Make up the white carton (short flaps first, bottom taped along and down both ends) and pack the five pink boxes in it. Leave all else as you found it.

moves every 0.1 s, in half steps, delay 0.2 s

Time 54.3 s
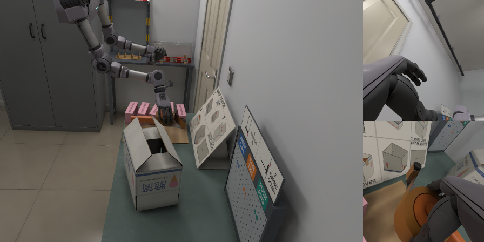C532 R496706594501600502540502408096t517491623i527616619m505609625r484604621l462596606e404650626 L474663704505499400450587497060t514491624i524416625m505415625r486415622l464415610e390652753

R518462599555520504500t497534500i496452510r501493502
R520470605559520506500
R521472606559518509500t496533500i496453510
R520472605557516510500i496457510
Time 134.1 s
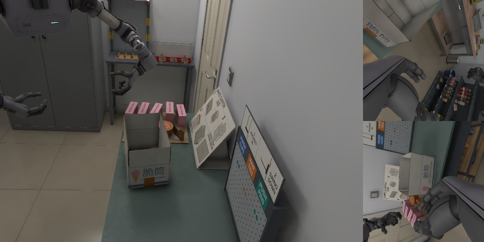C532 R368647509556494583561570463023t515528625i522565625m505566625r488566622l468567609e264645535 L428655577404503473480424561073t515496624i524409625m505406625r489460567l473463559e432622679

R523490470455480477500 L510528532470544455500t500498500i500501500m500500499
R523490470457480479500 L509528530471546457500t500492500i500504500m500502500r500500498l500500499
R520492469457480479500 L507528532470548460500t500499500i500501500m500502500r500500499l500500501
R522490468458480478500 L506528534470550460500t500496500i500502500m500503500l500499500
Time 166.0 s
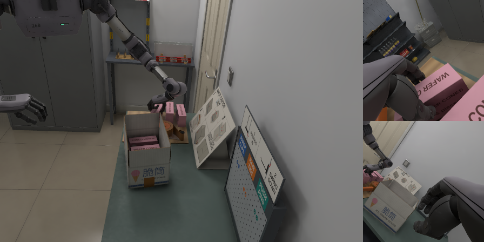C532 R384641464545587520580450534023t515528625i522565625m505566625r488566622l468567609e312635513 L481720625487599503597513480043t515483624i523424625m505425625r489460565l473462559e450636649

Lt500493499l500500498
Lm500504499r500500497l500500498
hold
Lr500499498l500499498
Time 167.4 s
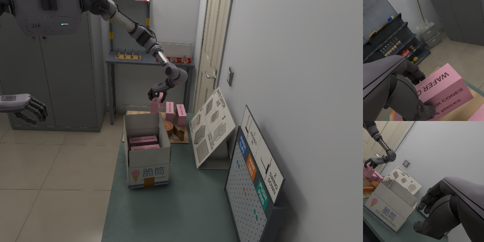C532 R384641464545587520580450534023t515528625i522565625m505566625r488566622l468567609e312635513 L481700625490599504598511482043t515482624i523425625m505425625r488458558l472460552e460617666

L494424391509452474500
L497436384506450474500
L499440380505448475500
L499442377500446476500
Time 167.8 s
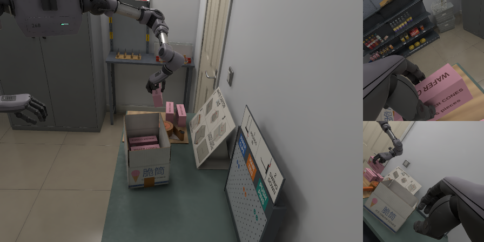C532 R384641464545587520580450534023t515528625i522565625m505566625r488566622l468567609e312635513 L481676607508599515599490513043t515482624i523425625m505425625r488458558l472460552e471595667

L501450374497444478500
L500462372494442480500
L499480370492442484500
L501492369488440486500
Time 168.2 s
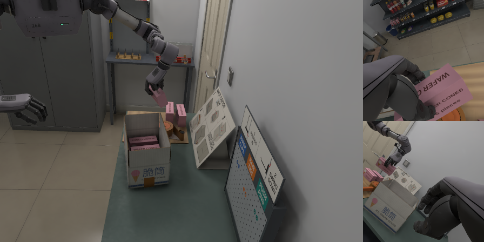C532 R384641464545587520580450534023t515528625i522565625m505566625r488566622l468567609e312635513 L481664581518596522583474550043t515482624i523425625m505425625r488458558l472460552e466617655

L503500368483440490500
L503502368480440492500
L503502372478440496500
L502504371474440498500
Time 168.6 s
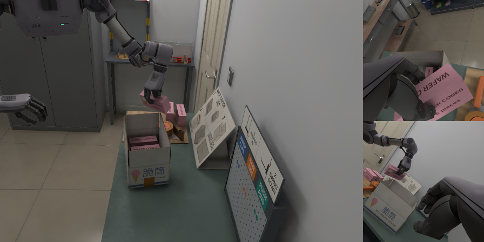C532 R384641464545587520580450534023t515528625i522565625m505566625r488566622l468567609e312635513 L481661557517596522555472579043t515482624i523425625m505425625r488458558l472460552e451640625

L503504372469442501500
L503504372466442504500
L505504371463444506500
L503506380462448509500
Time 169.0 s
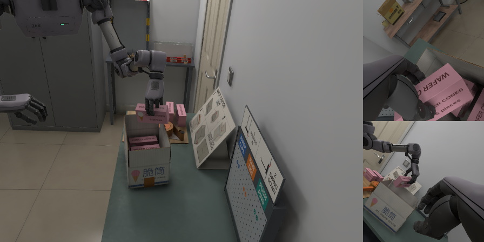C532 R384641464545587520580450534023t515528625i522565625m505566625r488566622l468567609e312635513 L481661525509599509509490599043t515482624i523425625m505425625r488458558l472460552e437645601

L501504427475468505500
L501504473488488501500
hold
hold
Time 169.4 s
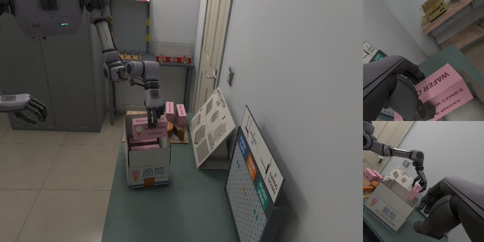C532 R384641464545587520580450534023t515528625i522565625m505566625r488566622l468567609e312635513 L481662502503599489476511596043t515482624i523425625m505425625r488458558l472460552e427644588

hold
hold
L501500502
L501500502
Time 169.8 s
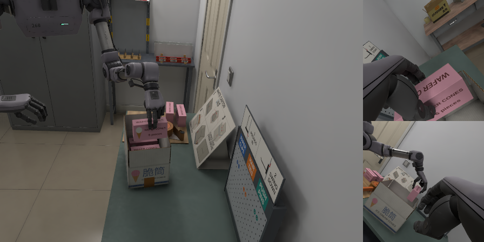C532 R384641464545587520580450534023t515528625i522565625m505566625r488566622l468567609e312635513 L482662501504599487474514596043t515483624i523425625m505425625r488458558l472460552e426644589

L503500501
hold
hold
hold
L498546501500498500500
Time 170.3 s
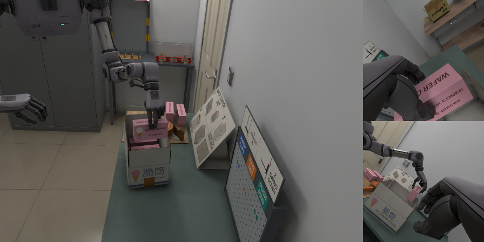C532 R384641464545587520580450534023t515528625i522565625m505566625r488566622l468567609e312635513 L482662501504599487474514596043t515483624i523425625m505425625r488458558l472460552e427644589

L497594499
L496616501
L498616501500498500500
L498608501
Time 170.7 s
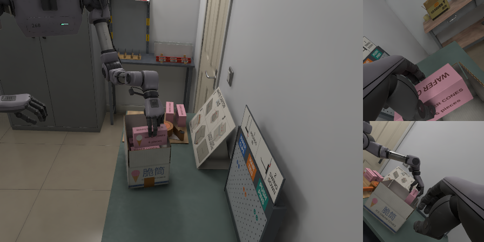C532 R384641464545587520580450534023t515528625i522565625m505566625r488566622l468567609e312635513 L481675501504599487473513595043t515483624i523425625m505425625r488458558l472460552e425646591

L497606502
L498602501
L500596500
L500584500
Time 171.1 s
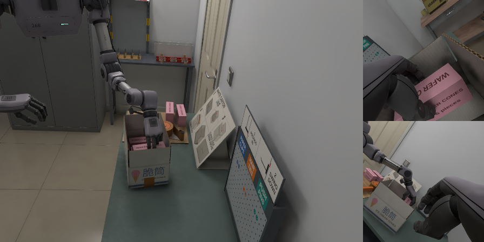C532 R384641464545587520580450534023t515528625i522565625m505566625r488566622l468567609e312635513 L481699501504599487472513595043t515483624i523425625m505425625r488458558l472460552e423647592

L500572500
L502552499
L500536500
L500516500
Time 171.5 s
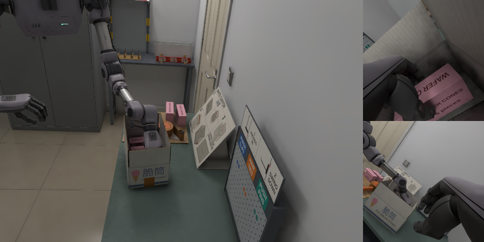C532 R384641464545587520580450534023t515528625i522565625m505566625r488566622l468567609e312635513 L481716501504599487472513595043t515483624i523425625m505425625r488458558l472460552e424645589

hold
hold
hold
hold
hold
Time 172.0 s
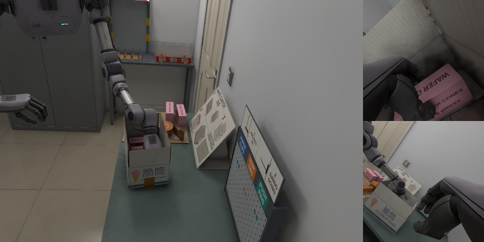C532 R384641464545587520580450534023t515528625i522565625m505566625r488566622l468567609e312635513 L481719501504599487472514595043t515483624i523425625m505425625r488458558l472460552e426644587

L499498498
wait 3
L500500500t500497500i500502500m500502500
Lt501500500i500501500m500501500
Lt500501500i500499500m500499500
hold
Lt500501500i500498500m500498500
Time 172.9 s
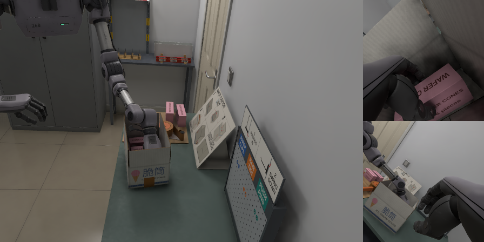C532 R384641464545587520580450534023t515528625i522565625m505566625r488566622l468567609e312635513 L481719501504599487472514595044t515484624i523424626m505425626r488458558l472460552e425644587

Lt500501500i500498500
Lt500502500i500497500m500497500
Lr500501502l500501502
Lr500501505l500501504
Lr500501506l500501505
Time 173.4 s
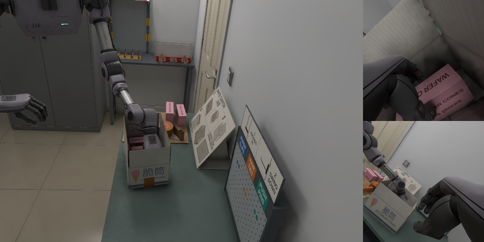C532 R384641464545587520580450534023t515528625i522565625m505566625r488566622l468567609e312635513 L481719501504599487472514595049t515485624i523421626m505421626r488458558l472460552e425644587

Lr500501505l500501505
Lr500501503
Lr500500502
Ll500500501
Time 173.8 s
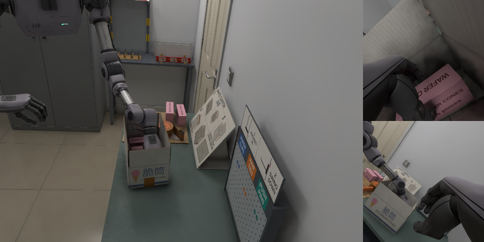C532 R384641464545587520580450534023t515528625i522565625m505566625r488566622l468567609e312635513 L481719501504599487472514595051t515486624i523420626m505420626r489460564l473462558e425644587

Lr500500501
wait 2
L500478500t500503500i500497500m500497500
L500456500t500504500i500496500m500496500
L501438502
L500428500
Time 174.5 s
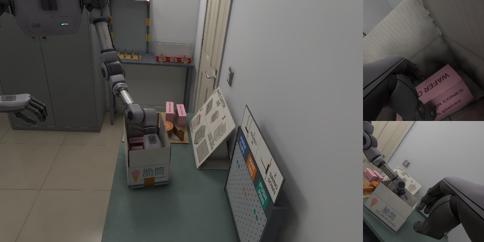C532 R384641464545587520580450534023t515528625i522565625m505566625r488566622l468567609e312635513 L481719501504599487472513595051t515486624i523420626m505420626r489460566l473462559e425644588

L500416500
L499406498
L500392500
L501376504502502499500
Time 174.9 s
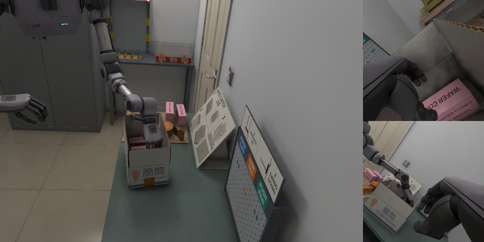C532 R384641464545587520580450534023t515528625i522565625m505566625r488566622l468567609e312635513 L481705501505599487472514595058t515490624i524417626m505416626r489460566l473462559e423647592

L506384530511510498500
L509400559519522497500
L515440594527534497500
L518480616531542496500
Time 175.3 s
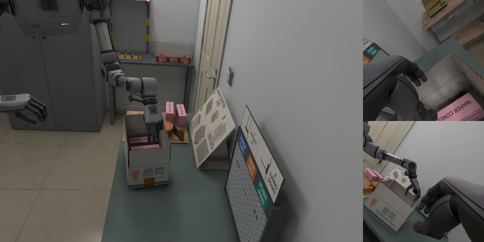C532 R384641464545587520580450534023t515528625i522565625m505566625r488566622l468567609e312635513 L481678504505599490475511596058t515490624i524417626m505416626r489460566l473462559e424647593

L520498629532546498500
L521502631529548500500
L521504631526550502500
L520504634522552504500
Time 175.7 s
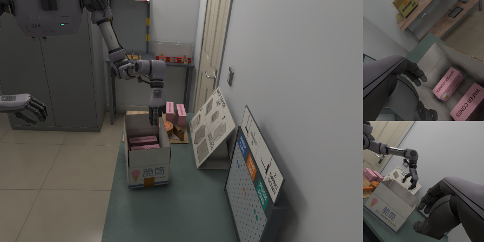C532 R384641464545587520580450534023t515528625i522565625m505566625r488566622l468567609e312635513 L484670524509599506499494600058t515490624i524417626m505416626r489460566l473462559e436646607

L520504634518552505500
L521506635514552507500
L520516634512552511500
L522526632509554513500
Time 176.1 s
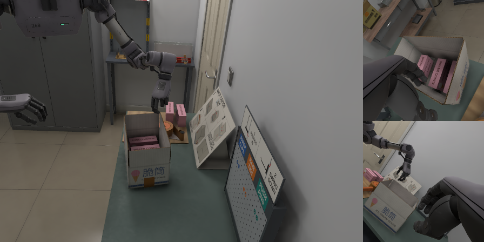C532 R384641464545587520580450534023t515528625i522565625m505566625r488566622l468567609e312635513 L489670556514597520539476589058t515490624i524417626m505416626r489460566l473462559e453638632

L521538628505552514500
L521546624500550514500
L521550624497552517500
L522552625494552516500
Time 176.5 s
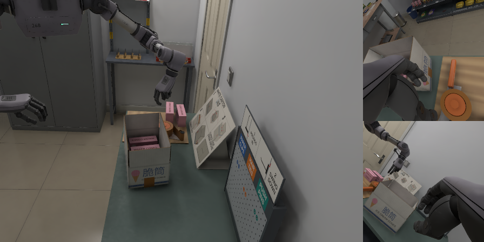C532 R384641464546587520580450534023t515528625i522565625m505566625r488566622l468567609e312635513 L492674580515597521568474569058t515490624i524417626m505416626r489460566l473462559e465618656

L520554626491550518500
L522554625487550521500
L521554621485548520500
L518550613485544520500
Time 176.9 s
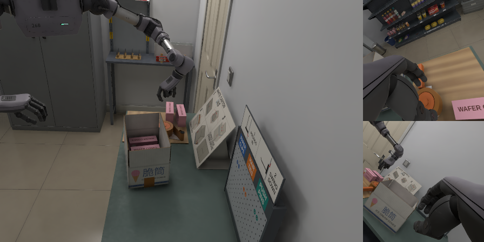C532 R384641464545587520580450534023t515528625i522565625m505566625r488566622l468567609e312635513 L497687610509599511593488534058t515490624i524417626m505416626r489460566l473462559e468606665

L509532571492528513500
L503512522
L501502502502504499500
hold
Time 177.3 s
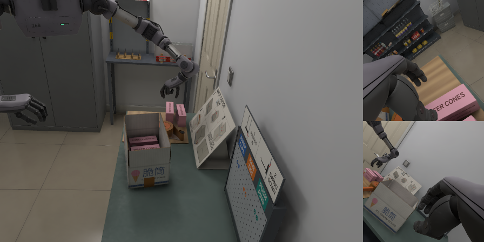C532 R384641464545587520580450534023t515528625i522565625m505566625r488566622l468567609e312635513 L500696632497600500600503506058t515490624i524417626m505416626r489460566l473462559e465611664

hold
L502528499
L503556498
L499568496
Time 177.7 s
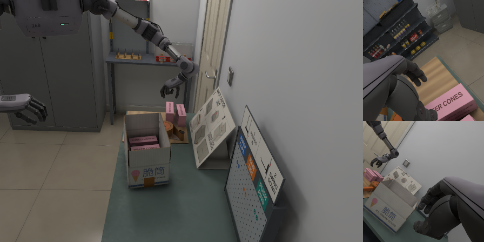C532 R384641464545587520580450534023t515528625i522565625m505566625r488566622l468567609e312635513 L500697632497600500600503504058t515490624i524417626m505416626r489460566l473462559e465612664

L502562496
L502540499
hold
hold
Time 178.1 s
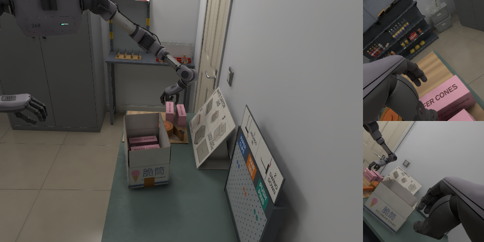C532 R384641464545587520580450534023t515528625i522565625m505566625r488566622l468567609e312635513 L501709632497600500600503504058t515490624i524417626m505416626r489460566l473462559e461624653

hold
L500508500
L500516500
L500520500
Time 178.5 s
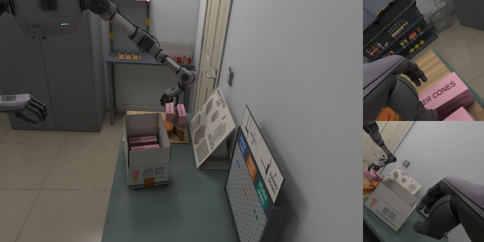C532 R384641464545587520580450534023t515528625i522565625m505566625r488566622l468567609e312635513 L501711632497600500600503504058t515490624i524417626m505416626r489460566l473462559e461626652

L499522498
L497526499
L497528499
L497520499
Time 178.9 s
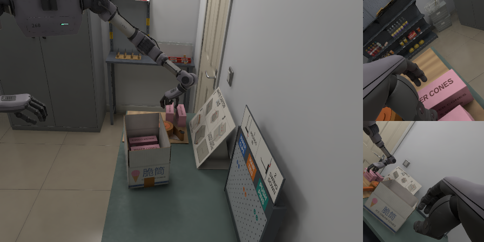C532 R384641464545587520580450534023t515528625i522565625m505566625r488566622l468567609e312635513 L501715632497600500600503504058t515490624i524417626m505416626r489460566l473462559e460628647

hold
hold
hold
Lt500497500i500502500m500502500
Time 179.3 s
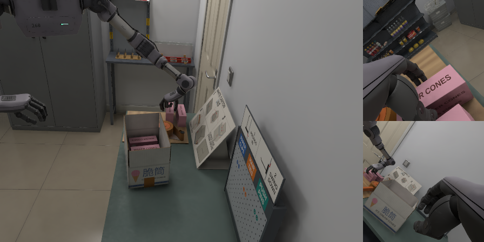C532 R384641464545587520580450534023t515528625i522565625m505566625r488566622l468567609e312635513 L500719632497600500600503504058t515490624i524417626m505416626r489460566l473462559e460630643

L503500501t500494500i500505500m500506500
Lt500491500i499508500m500509500
L502500499t500490500i499510500m500511500
Lt500501500i500505500m500506500
L503500501t500501500i500501500m500501499
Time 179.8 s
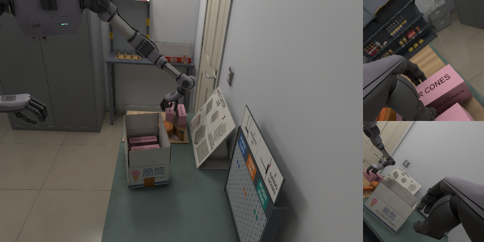C532 R384641464545587520580450534023t515528625i522565625m505566625r488566622l468567609e312635513 L501719632498600500600502504048t515485624i523421626m505422626r489460566l473462559e460630642

Lt501495499i500501499m500502498r500500499
Lt501490499i500502500m500503499r500500497l500500497
Lt501491499
Li500504499m500504499r500500497
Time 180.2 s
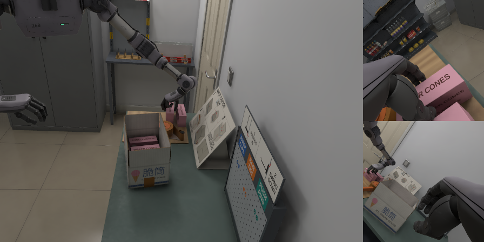C532 R384641464545587520580450534023t515528625i522565625m505566625r488566622l468567609e312635513 L501719632497600500600503504044t515484624i523425625m505425625r489460566l473462559e460630641

L500496500t500493499i500504499m500505499r500500497l500500498
L500482500l500500498
L501460502r500500497l500500498
L502422503
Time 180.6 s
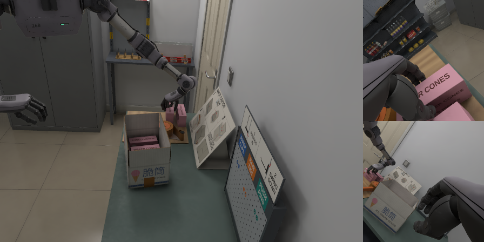C532 R384641464545587520580450534023t515528625i522565625m505566625r488566622l468567609e312635513 L501719632497600500600503504042t515483624i523425625m505425625r489460562l473462556e460630641

L502388499500498500500m500504499r500499498l500499498
L499372488507492496500
L493378471513484494500
L483394439517476489500r500499499l500499499
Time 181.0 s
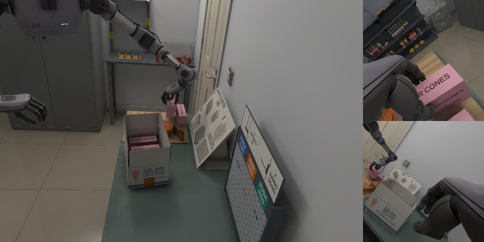C532 R384641464545587520580450534023t515528625i522565625m505566625r488566622l468567609e312635513 L502703632498600501600502505042t515483624i523425625m505425625r489460559l473462554e463619658

L478412411519470485500
L474428394518466483500
L475438384515462480500
L478444385511460481500
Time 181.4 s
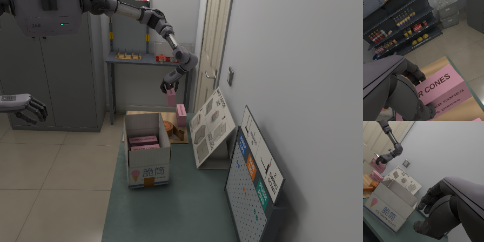C532 R384641464545587520580450534023t515528625i522565625m505566625r488566622l468567609e312635513 L499681621507599514598491520042t515483624i523425625m505425625r488458558l472461552e472593667

L479444379505458479500
L479448379503454479500
L477458380501452480500
L476470376497450481500
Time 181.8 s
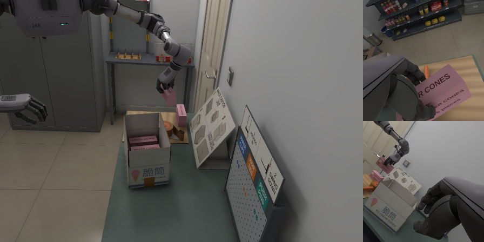C532 R384641464545587520580450534023t515528625i522565625m505566625r488566622l468567609e312635513 L494667597515595526586474545042t515483624i523425625m505425625r488458558l472460552e471603661

L477482373490448482500
L476494376488446486500
L475500374485442488500
L476504376480442492500
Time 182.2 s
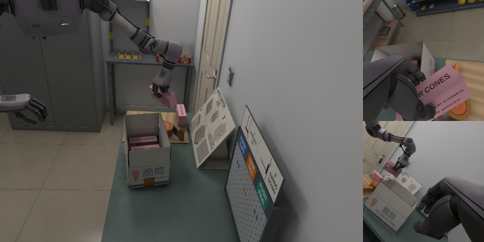C532 R384641464545587520580450534023t515528625i522565625m505566625r488566622l468567609e312635513 L489661571518594530559466573042t515483624i523425625m505425625r488458558l472460552e462628641

L479504379477442494500
L479504379472440497500
L478504378467440501500
L479506379463440503500
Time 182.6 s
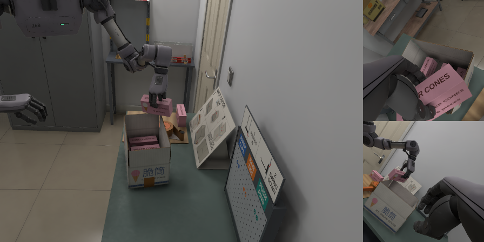C532 R384641464545587520580450534023t515528625i522565625m505566625r488566622l468567609e312635513 L485661547512596525526473593042t515483624i523425625m505425625r488458558l472460552e445643614

L482506391465444505500
L488506429476464504500
hold
L502504499497498499500
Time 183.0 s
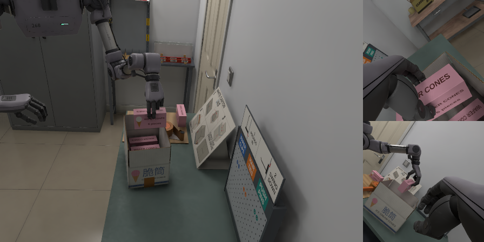C532 R384641464545587520580450534023t515528625i522565625m505566625r488566622l468567609e312635513 L479661517502600501477499597042t515483624i523425625m505425625r488458558l472460552e429647597

L501504502
hold
hold
hold
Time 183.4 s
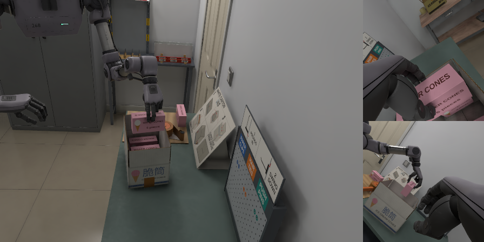C532 R384641464545587520580450534023t515528625i522565625m505566625r488566622l468567609e312635513 L478661514501600497472503596042t515483624i523425625m505425625r488458558l472460552e426647595

L501500502
L501502502
hold
hold
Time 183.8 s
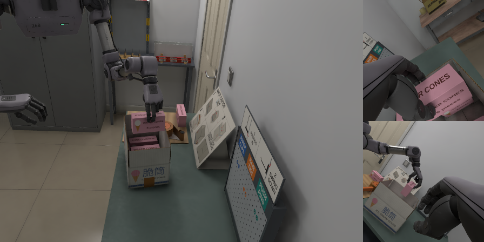C532 R384641464545587520580450534023t515528625i522565625m505566625r488566622l468567609e312635513 L479662514501600497472503596042t515483624i523425625m505425625r488458558l472460552e426647595

hold
L500542500
L500584500500502500500
L497604502
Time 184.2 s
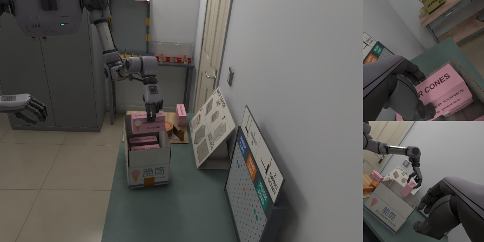C532 R384641464545587520580450534023t515528625i522565625m505566625r488566622l468567609e312635513 L479662514502600497472504596042t515483624i523425625m505425625r488458558l472460552e426647596

L497602499
L497598499
L498596501
L501586502
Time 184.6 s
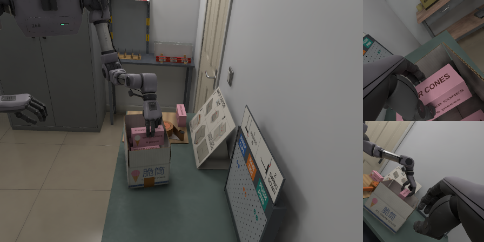C532 R384641464545587520580450534023t515528625i522565625m505566625r488566622l468567609e312635513 L478681514501600497473503596042t515483624i523425625m505425625r488458558l472460552e423650600

L500582500499502498500
L500576500
L499572498500500500500
L503544483
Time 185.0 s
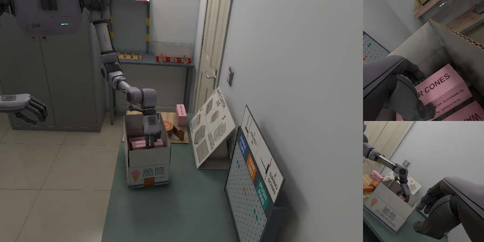C532 R384641464545587520580450534023t515528625i522565625m505566625r488566622l468567609e312635513 L478701514501600497473503596042t515483624i523425625m505425625r488458558l472460552e421650601

L508514468
L510500462
L510500464
L510500464
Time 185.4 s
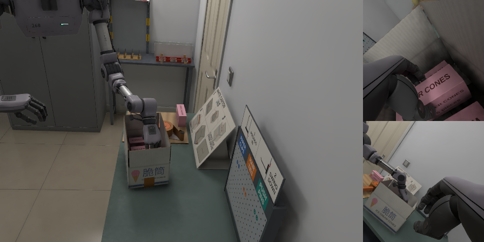C532 R384641464545587520580450534023t515528625i522565625m505566625r488566622l468567609e312635513 L479711510501600497473503596042t515483624i523425625m505425625r488458558l472460552e422648596

L508500466
L506498477
L501498494
L493500522
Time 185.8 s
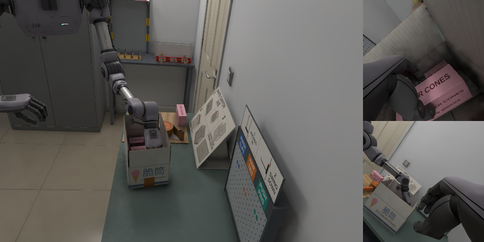C532 R384641464545587520580450534023t515528625i522565625m505566625r488566622l468567609e312635513 L481711503501600497473503596042t515483624i523425625m505425625r488458558l472460552e425644588

L489500544
L486502555
L488500554
L489498551
